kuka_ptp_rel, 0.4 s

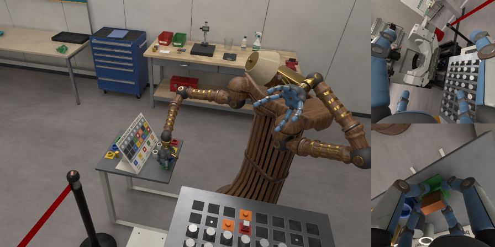R joints 60 82 -113 109 -106 71 -104, 600 -318 806, 0 0 -100, 92 -39 0, 29, tips 0 -24 177, 35 0 179, 0 25 178, -38 0 178. L joints 98 111 1 132 -75 100 -39, 336 337 1656, 95 16 -28, 10 -97 -22, 195, tips 0 110 179, 110 0 179, 0 -110 179, -110 0 179. Torso joints 335. Base. Camera 1163 1062 2346, -37 -71 -61, -90 44 3

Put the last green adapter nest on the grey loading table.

R: PTP_REL {A1 -0.06, A2 -0.10, A3 -0.13, A4 -0.18, A5 -0.06, A6 -0.11, A7 -0.06}
R: GRIP(31.2)
R: SET_thumb({thumb_x -1.0, thumb_y -18.7, thumb_z 9.8})
R: SET_index({index_x 34.0, index_y -2.2, index_z 16.9})
R: SET_middle({middle_x -3.8, middle_y 26.1, middle_z 14.1})
R: SET_ring({ring_x -33.0, ring_y 2.9, ring_z 16.0})
L: PTP_REL {A1 -0.04, A2 0.04, A3 -0.12, A4 -0.02, A5 -0.07, A6 -0.04, A7 0.00}
